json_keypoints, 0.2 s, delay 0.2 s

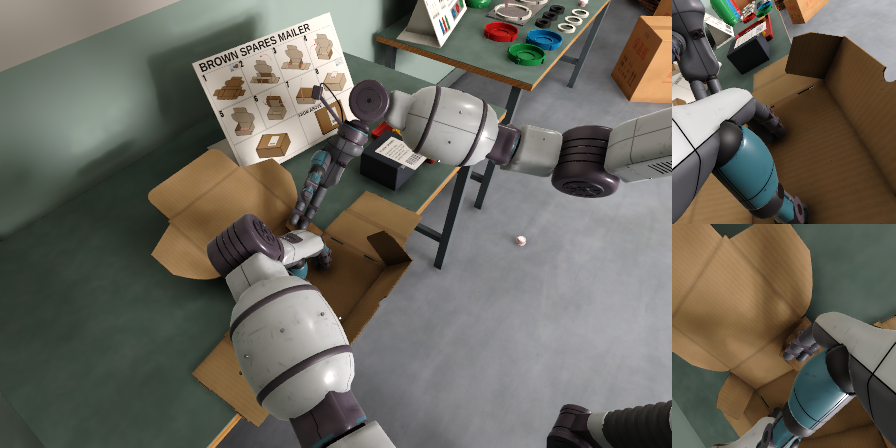R 731 13 900, -20 95 -25, 38 -16 -91, 119, tips 21 -14 152, 29 120 156, 6 130 154. L 654 101 802, -4 -1 -100, -16 99 -1, 97, tips 21 0 153, 30 -117 155, 5 -117 153. Base. Camera 296 481 1540, 41 -54 -74, -80 -60 0
{"right": {"points": [754.7, -100.2, 930.4, 704.5, 24.8, 962.9, 757.8, 2.1, 837.0], "thumb": [21.3, -14.1, 151.7], "index": [29.2, 119.7, 155.6], "middle": [5.8, 130.1, 154.1]}, "left": {"points": [658.8, 103.1, 921.7, 645.0, 159.3, 801.3, 663.4, 43.4, 802.3], "thumb": [21.0, 0.3, 153.1], "index": [29.9, -117.4, 155.1], "middle": [5.5, -117.5, 153.0]}, "base": [0.0, 0.0, 0.000]}

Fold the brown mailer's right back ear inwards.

{"right": {"points": [723.8, -141.1, 954.5, 665.7, -17.8, 979.9, 731.5, -40.1, 859.8], "thumb": [21.3, -14.1, 151.9], "index": [30.3, 129.7, 153.2], "middle": [5.8, 130.1, 155.1]}, "left": {"points": [659.5, 102.1, 909.7, 642.6, 162.1, 791.3, 661.2, 45.1, 788.6], "thumb": [21.2, 0.7, 153.8], "index": [29.8, -117.4, 155.1], "middle": [5.6, -117.1, 154.4]}, "base": [-0.1, 0.0, 0.000]}
